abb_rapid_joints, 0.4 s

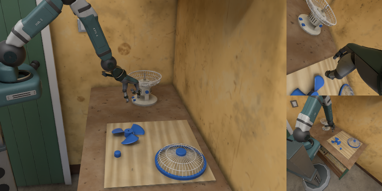R joints 11 41 119 -20 -19, 580 -96 169, 4 -21 -98, 100 8 2, 33, tips 15 14 124, 16 80 125, 6 44 74. Torso joints 778. Base. Camera -33 -1189 777, 47 77 -43, 85 -52 1
MoveAbsJ [10.8,40.9,118.9,-19.7,-19.3], vmax, fine, tool0;
g_MoveTo 32.9;
Set_thumb [15.4,13.9,124.1];
Set_index [15.5,80.0,125.3];
Set_middle [6.0,43.6,73.9];
Set_torso [777.9];
Set_base [0.0,0.0,0.0];

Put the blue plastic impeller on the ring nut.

MoveAbsJ [20.7,46.7,124.9,-32.2,-27.5], vmax, fine, tool0;
g_MoveTo 33.1;
Set_thumb [15.4,13.5,124.1];
Set_index [15.5,80.3,125.3];
Set_middle [6.0,43.6,74.0];
Set_base [-0.1,0.0,0.0];
